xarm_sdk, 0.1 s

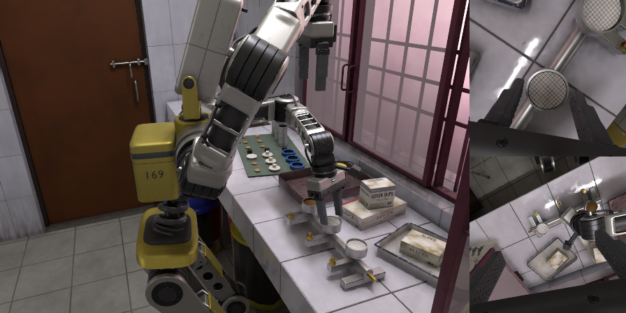R 303 -157 1324, 0 0 -100, 0 100 0, 110. L 398 -95 923, 14 -21 -97, -83 -55 0, 57. Base. Camera 40 -963 1506, 10 91 -40, 99 -12 -4
right.set_servo_cartesian([303.0, -157.2, 1324.0, 180.0, 0.0, 180.0])
right.set_gripper_position(850)
left.set_servo_cartesian([398.2, -94.6, 923.4, -180.0, -14.3, -56.5])
left.set_gripper_position(443)
base.move(0.0, 0.0, 0.0)

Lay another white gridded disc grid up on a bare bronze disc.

right.set_servo_cartesian([303.1, -157.2, 1324.2, 180.0, 0.0, 180.0])
left.set_servo_cartesian([398.3, -94.7, 923.5, -180.0, -14.3, -56.5])
left.set_gripper_position(442)
